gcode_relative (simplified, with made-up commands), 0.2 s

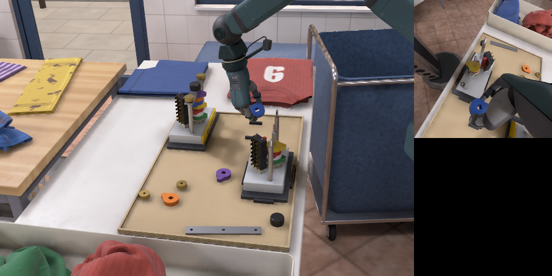R 263 -483 150, -58 -17 -79, 62 53 -57, 22, tips 16 20 124, 15 69 125, 7 45 63. Base. Camera 932 547 805, -38 -77 -52, -88 48 -5

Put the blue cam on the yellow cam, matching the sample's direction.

G91 G1 X6.2 Y29.0 Z13.3 A9.6 B-3.1 C20.3 S7.4
